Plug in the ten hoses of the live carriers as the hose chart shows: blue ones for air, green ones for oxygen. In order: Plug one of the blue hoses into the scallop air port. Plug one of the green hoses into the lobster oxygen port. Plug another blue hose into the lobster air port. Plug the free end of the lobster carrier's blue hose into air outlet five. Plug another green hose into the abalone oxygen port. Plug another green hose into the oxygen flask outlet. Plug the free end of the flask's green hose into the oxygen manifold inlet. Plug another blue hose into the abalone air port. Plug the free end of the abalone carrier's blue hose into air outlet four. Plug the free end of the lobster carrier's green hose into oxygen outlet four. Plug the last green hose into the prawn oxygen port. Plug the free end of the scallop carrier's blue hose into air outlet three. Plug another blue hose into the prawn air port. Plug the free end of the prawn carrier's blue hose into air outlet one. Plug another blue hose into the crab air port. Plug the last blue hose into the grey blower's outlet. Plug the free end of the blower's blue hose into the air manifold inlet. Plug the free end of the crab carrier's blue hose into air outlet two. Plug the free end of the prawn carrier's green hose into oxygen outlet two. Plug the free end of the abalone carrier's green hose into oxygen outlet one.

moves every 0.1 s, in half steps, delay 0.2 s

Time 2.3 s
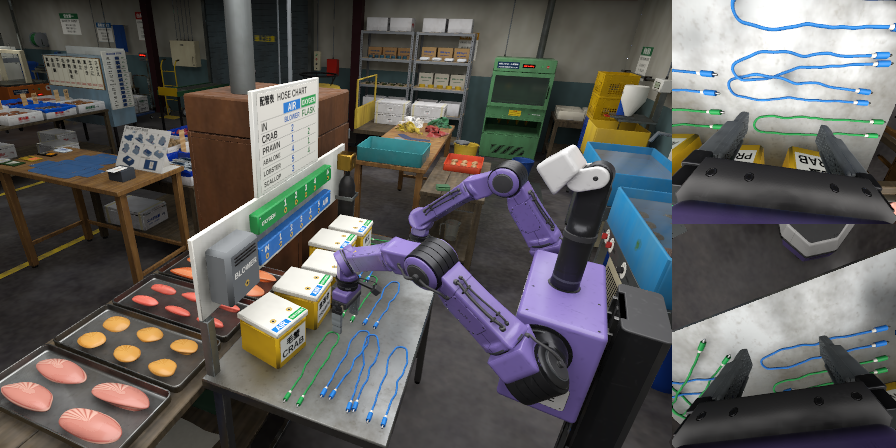C526 R579703575500600500449500414094e627594532 L513703502500600500449500414094e554611438

hold
R500494500 L500494500
R500480500e500482500 L500480500e500482500
R500462500e500464500 L500462500e500464500
R500450500e498448501 L500448500e500448500
R502452499e498448501 L502450499e498448501
R502464499e498462501 L502464499e498462501
L500482500
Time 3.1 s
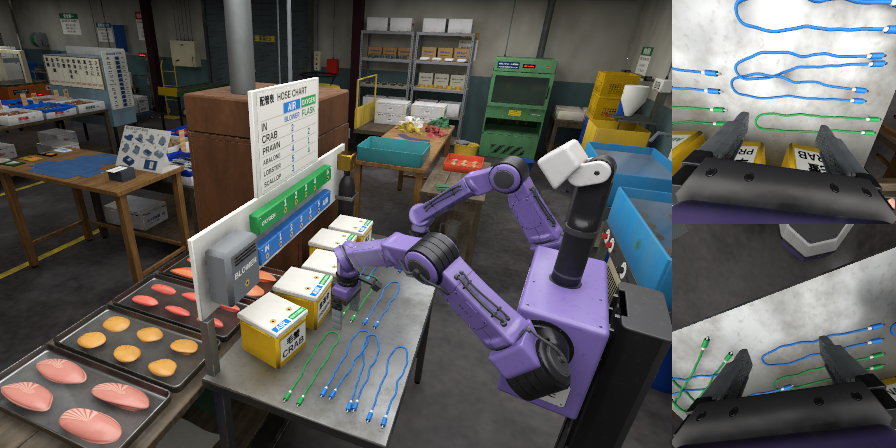C526 R579698575500600500449500414094e627590532 L513698502500600500449500414094e554607438

R500494500
hold
hold
hold
L500498497
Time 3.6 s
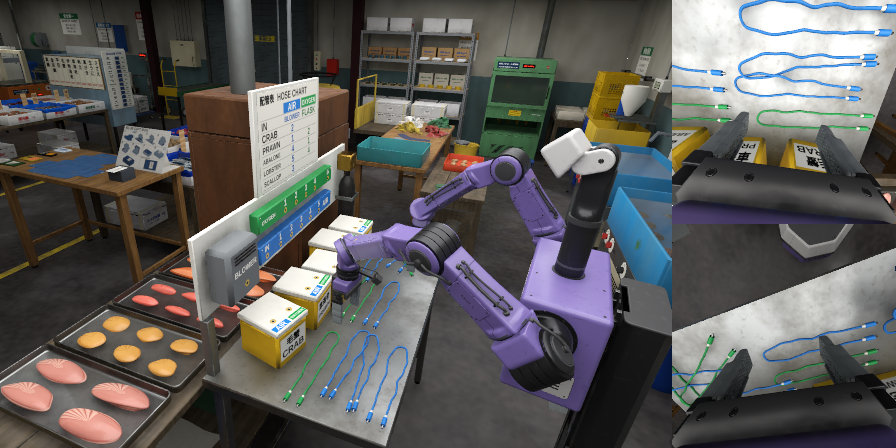C526 R579694575500600500449500414094e627585532 L513694502500600500449500414094e554602438

L498498488497502500500
L493492467493504498500
L486484434487508498500
L481472393481514493500e485474442
L481464354474522491500e480468417
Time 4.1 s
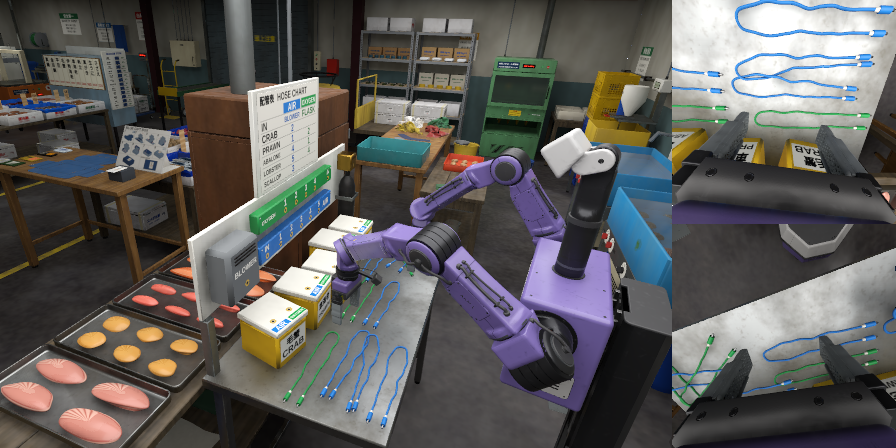C526 R579694575500600500449500414094e627585532 L512693499500600498448498414094e554602438

L486454319467530486500e478464393
L495448292463538481500e482462374
L506442275461544475500e487466357
L520440266460552471500e493476343
L531440267462562467500e502488331
